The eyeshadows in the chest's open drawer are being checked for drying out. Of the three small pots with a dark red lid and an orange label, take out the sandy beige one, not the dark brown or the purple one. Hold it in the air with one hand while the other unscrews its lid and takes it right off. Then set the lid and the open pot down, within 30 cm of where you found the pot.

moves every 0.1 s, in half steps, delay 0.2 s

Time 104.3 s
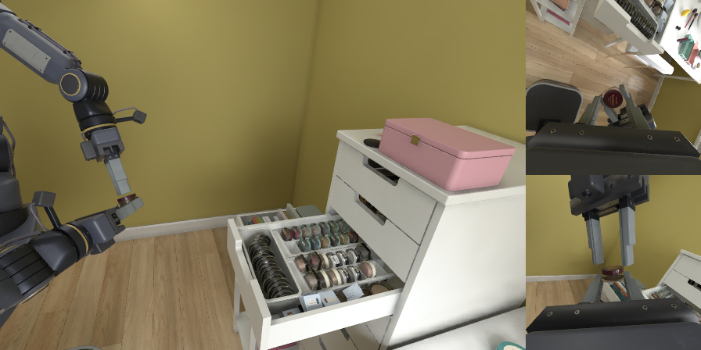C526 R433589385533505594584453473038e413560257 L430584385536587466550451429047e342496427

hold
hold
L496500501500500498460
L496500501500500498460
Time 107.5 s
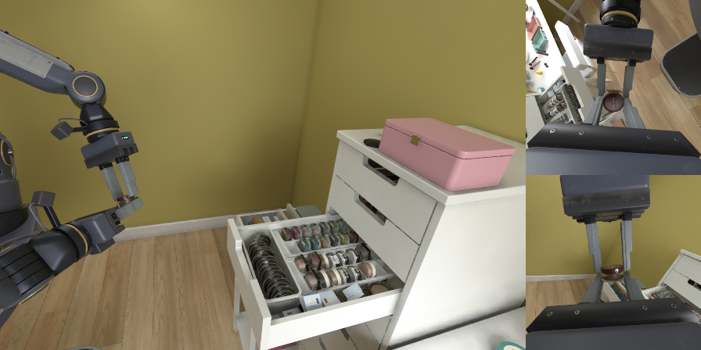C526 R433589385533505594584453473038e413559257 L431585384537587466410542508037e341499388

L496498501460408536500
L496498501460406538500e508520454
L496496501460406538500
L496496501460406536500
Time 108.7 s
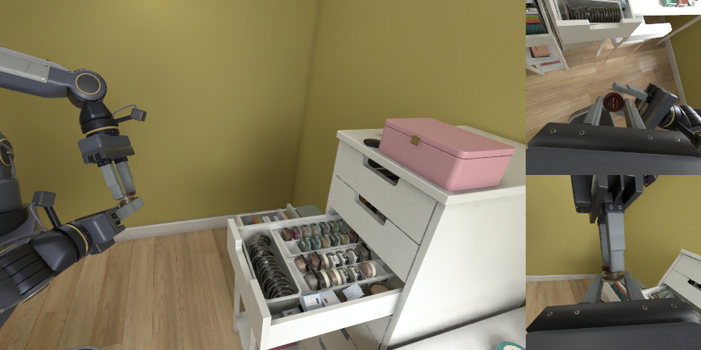C526 R433589385533505594584453473038e413560257 L431584384536587466491467406037e343508370

L489466518502502500500
R501496504503502506500 L520468529511508504500e529504505
R507492505508506513500 L558480538518514511500e580520501
R515490505514510520500 L583494539523518516500e609532506
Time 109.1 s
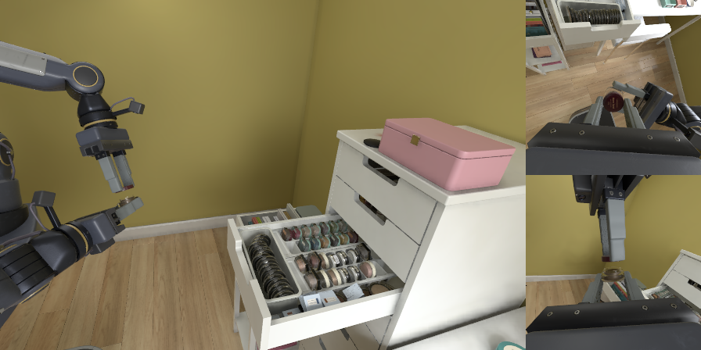C526 R433589385534505594585455472038e413560257 L431579388535588468489470405037e344507372

R515490505517510523500 L589502540525520516500e612540514
R515488505519512527500 L591508540525520514500e614548519
R515486505519512527500 L589512538523518512500e609554526
R516486507519512525500e517504517 L588522536520516510500e604560532
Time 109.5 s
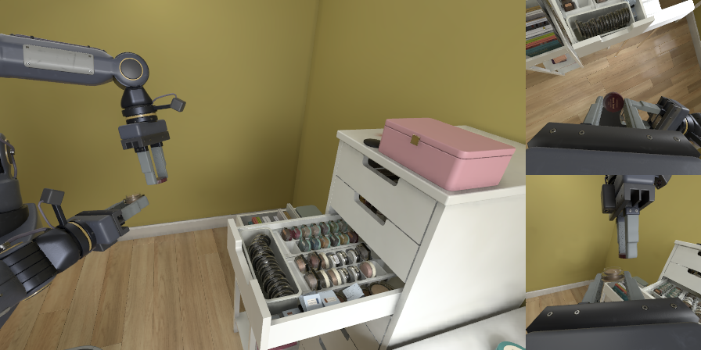C526 R437587386540500591588474461038e416564258 L450580396520596481478485404037e368516374

R516488507517512523500e518492521 L586534535518514509500e596564537
R513490506514510522500e515494517 L579548532514512508500e589568540
R509492504511508516500e512492512 L577558530511510506500
R502494502508504509500e506494509 L572564527511508504500
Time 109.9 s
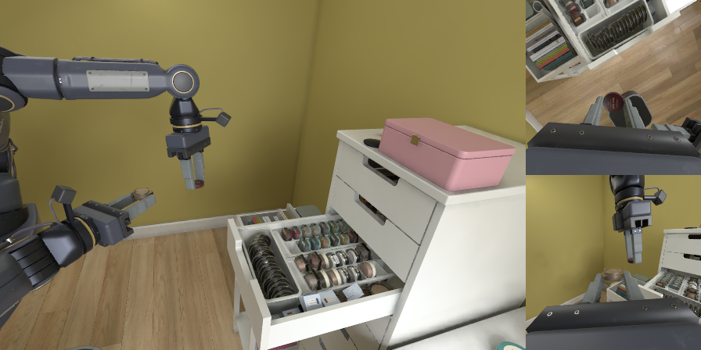C526 R441585387548497588588493452038e419564261 L467585402511599492469496405037e384526379

L568566526509506502500
L555572520507506503500
L537576515504504501500
L520572507
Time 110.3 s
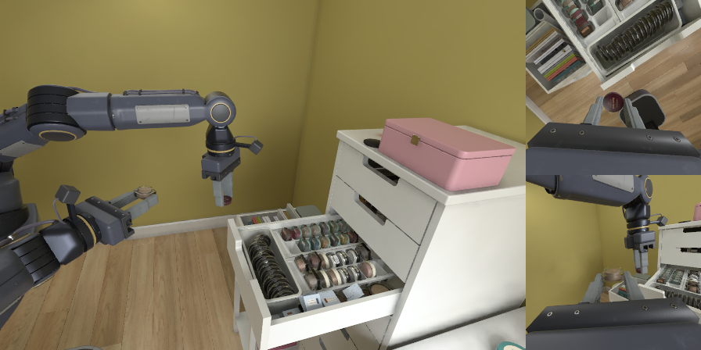C526 R442584387550496586587500450038e420562263 L482600408506600499464501407037e401543390

L506560501
L498536500
L496512501500500500513
hold
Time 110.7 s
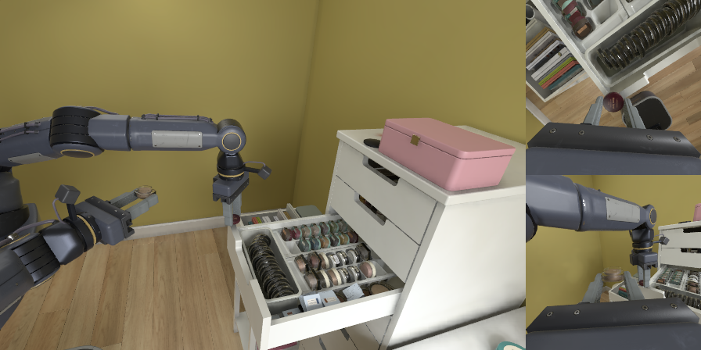C526 R442584387550496587587500450038e420562263 L486615409505600500463502407037e406553394

L496500503
hold
L498494500
L498472500
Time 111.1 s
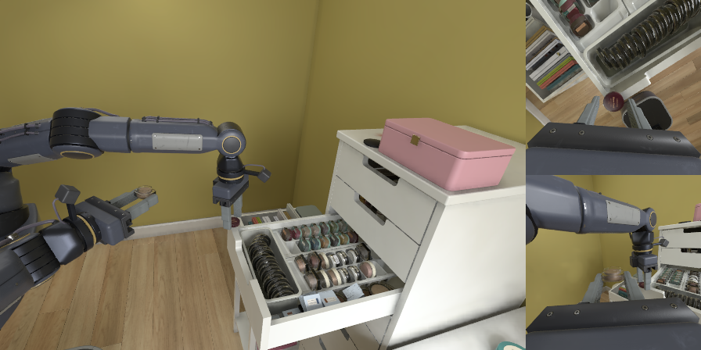C526 R442584387550496587587500450038e420562263 L486616410505600500463502407050e406554394

L496448501
L496420501
L494402501500500498500
L486394499497502496500
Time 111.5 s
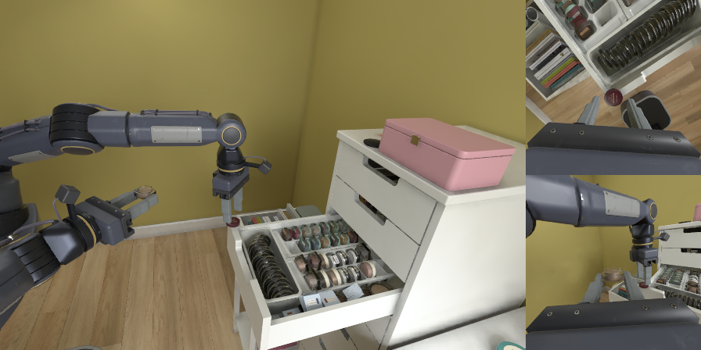C526 R442584387550496587587500450038e420562263 L486608409505600500463502407050e406552395

L472402491495502493500e473446485
L459422485492502489500
L446448482489502486500
L440464483489504484503
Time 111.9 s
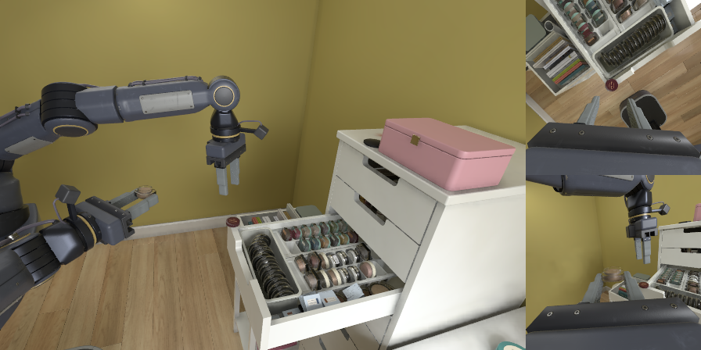C526 R442584387550496587587500450038e420562263 L482586408510599496462501408050e399538393

L429468479486506480500
L414470473481506477504e395418452
L405470471481504475500e386420464
L403470471481504475500e381426482
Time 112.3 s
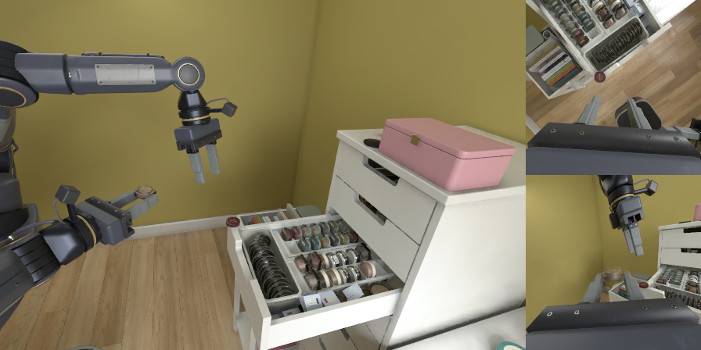C526 R442584387550496587587500450038e420562263 L469580403522597487459497409053e386525384

L399468470479506475500e376430499
L401470470479506475500e376440513
L402470467479506473500e371448526
L408476466481506475503
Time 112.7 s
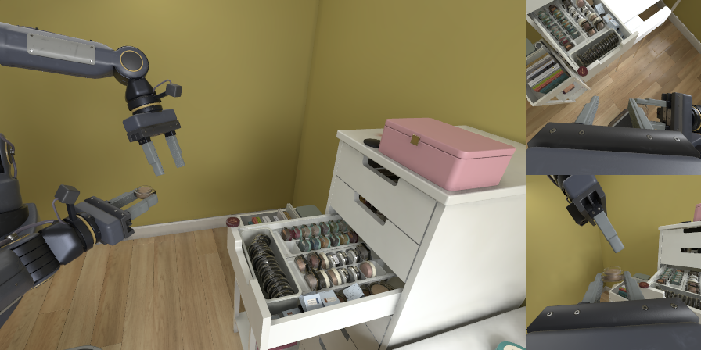C526 R442584387550496587587500450038e420562263 L449573397540587472454492412054e360508380

L448502471487504484500
L491528473
L511528484498500500500
hold
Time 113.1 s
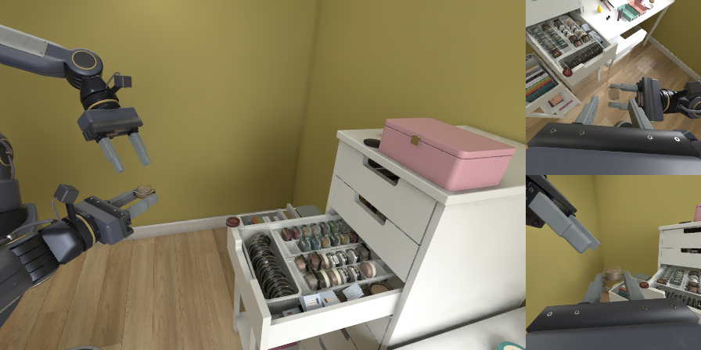C526 R441584388550496587587500450038e420562263 L435572389551576460450490414057e337500385

hold
hold
hold
hold
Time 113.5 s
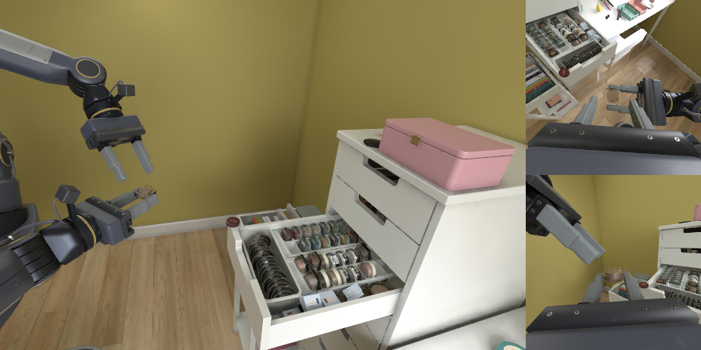C526 R442584387550496587587500450038e420562263 L436573388551576460450489414057e338500385

L506510497
L515520491
L520528486
L520530486500498500500
L515522491
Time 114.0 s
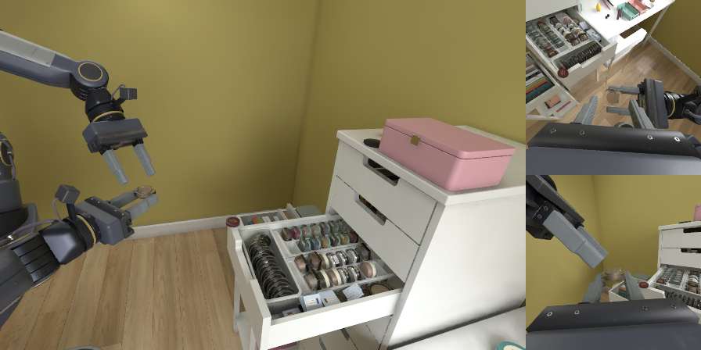C526 R442584387550496587587500450038e420562263 L439576387551577460450489414057e343501384

L507514495
L502504498
hold
hold
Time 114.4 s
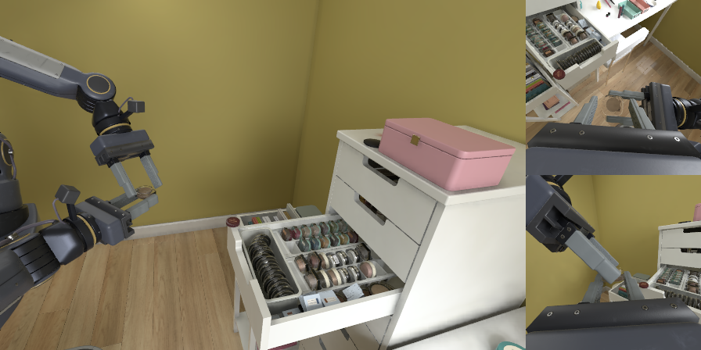C526 R442584387550496587587500450038e420562263 L442581385551577461450489414057e346502383

L496500501500500500460
L496500501500500500460
L498498500500500498460
L498498502500500498460
L496498503500500500460
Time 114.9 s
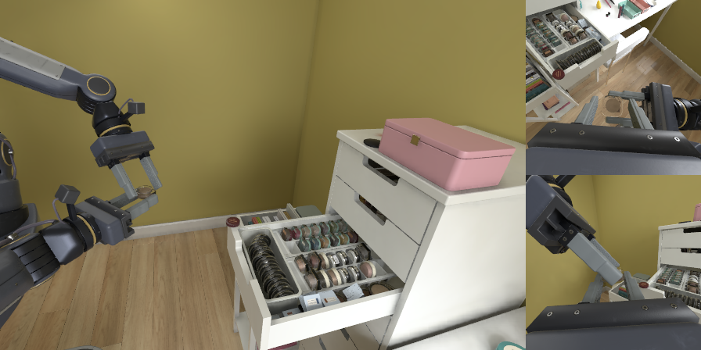C526 R442584387550496587587500450038e420562263 L442581384551577461450489414047e346502382

L496498501
R498498502500500498523
hold
hold
R496500503498500500500
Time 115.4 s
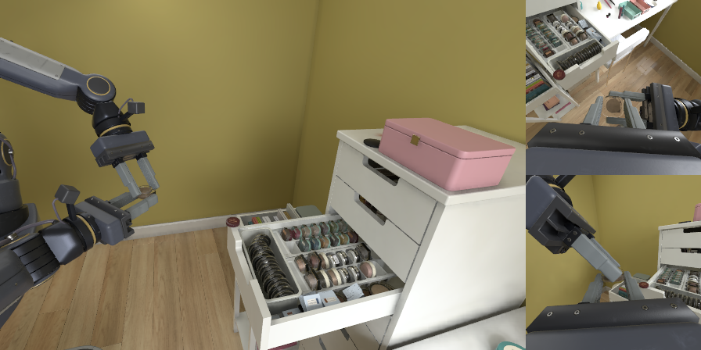C526 R442584387550496587587500450039e420562263 L442581385552576461450489414037e346502383

hold
R496498501500500500500
R498498498 L498496502
R493498487 L499480504
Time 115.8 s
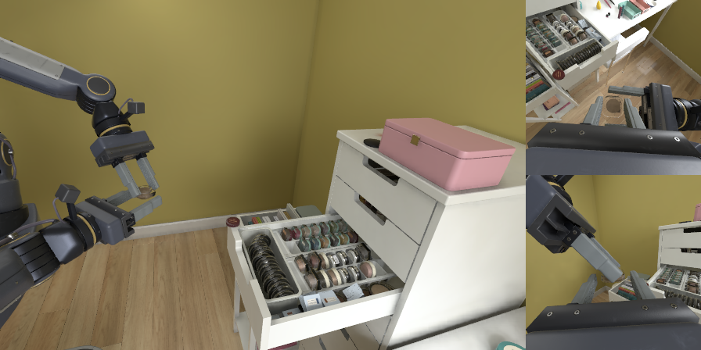C526 R442584388550497587587500450061e420562263 L442581384551576461450489414037e346502382

R487500472500500500505 L505466505
R479500455e448510449 L532480510502496498500e524510489
R475500444500500500508e431516436 L564508516504492497500e559524481
R476502439 L581530519504488497500e580534481
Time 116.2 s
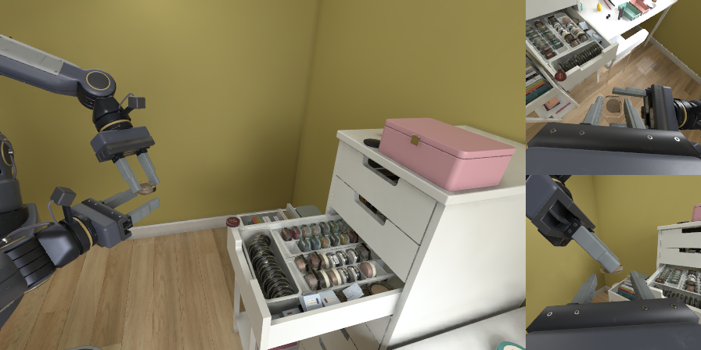C526 R440584383550496587587500450061e414563257 L444577385552576461451489414037e347503382

R475502442 L586540523506488497500
R476500449 L586546523506488497500
R483498463 L585546521505488495500
R490498481 L585546521505488495500e577554490
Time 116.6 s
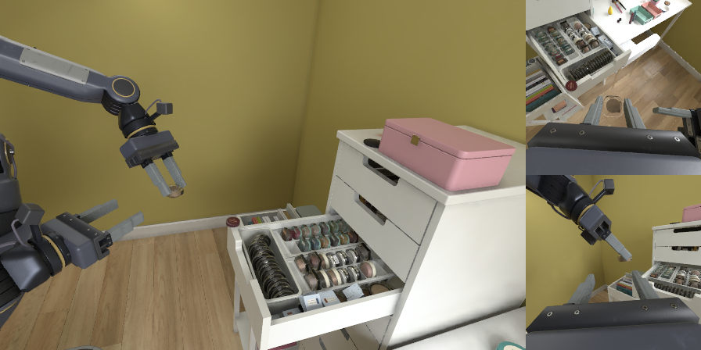C526 R436585372550497586586500450069e400565246 L459582388555577467457492410037e360509379

L583546521506488497500e574558492
L585548521506488497500e573562497
L583548521503488495500e567564502
L562560515503492495500e558560503
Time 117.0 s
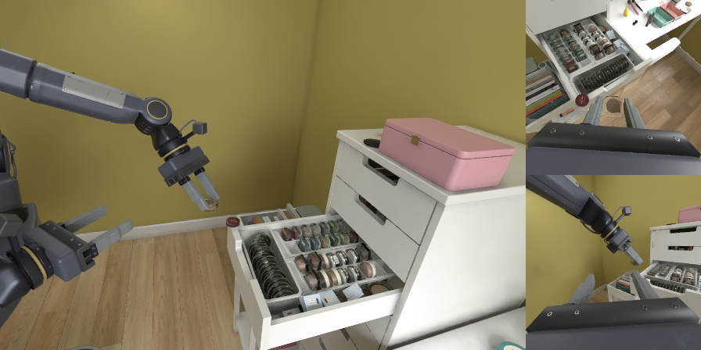C526 R434585366550496586586500450069e391568241 L480594393559577476465497406037e380523377

L536572509502494498500e543550504
L517570505e531538502
L503556504
L496534503
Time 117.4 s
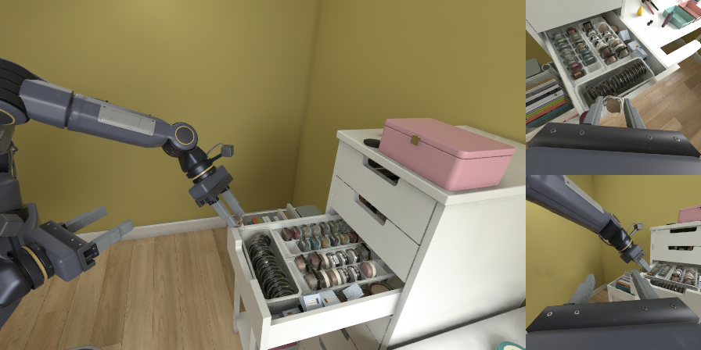C526 R434585367550496586587500450069e391568241 L492608395561577481470499404037e390534378

L496514503502500500514
hold
L498500500500500500500
hold
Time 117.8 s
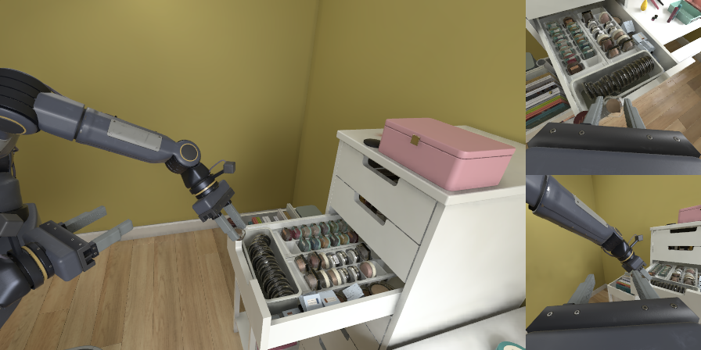C526 R434585367550496586587500450069e391568241 L492614396562577481471500404037e391535378

hold
L496498501
L496496501
L492478501
L485456505500500500505
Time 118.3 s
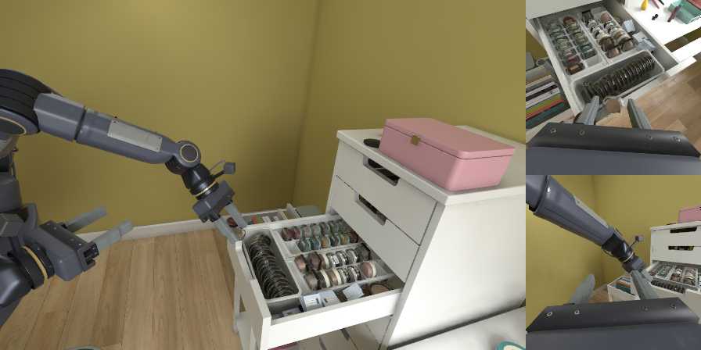C526 R434585367550496586587500450069e391568241 L492614396561577481471500404051e391535378

L475432509
L464418513500500500520e460456495
L452412515e450450493
L444412517500500500523e445448498
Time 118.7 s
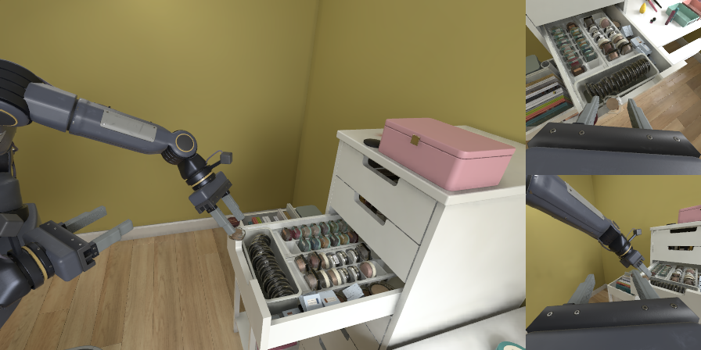C526 R434585367550496586587500450069e391568241 L490606396562577481471500404051e387530378

L448424516e449454501
L460446514
L479472508
hold
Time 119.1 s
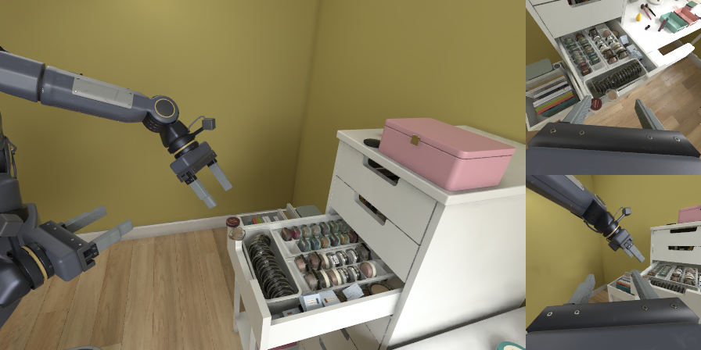C526 R434585367550496586587500450069e391568241 L479589399562576481471500404080e376519378

R498500500
hold
hold
hold
